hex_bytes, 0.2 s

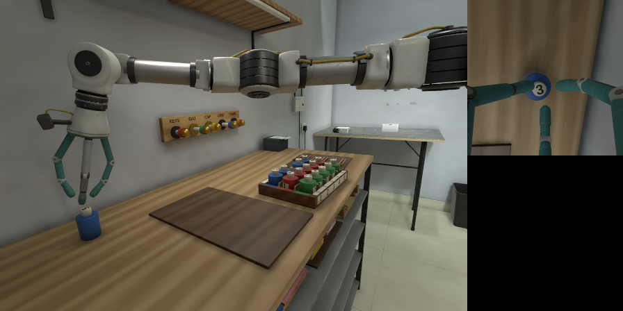R -359 195 498, -28 96 -1, -50 -14 86, 33, tips 0 -23 199, 20 11 199, -20 12 200. Base. Camera 303, -1 23 97, 100 5 0

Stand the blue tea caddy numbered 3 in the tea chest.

7FE805800800800800CEF800800800800800800800800800800800800
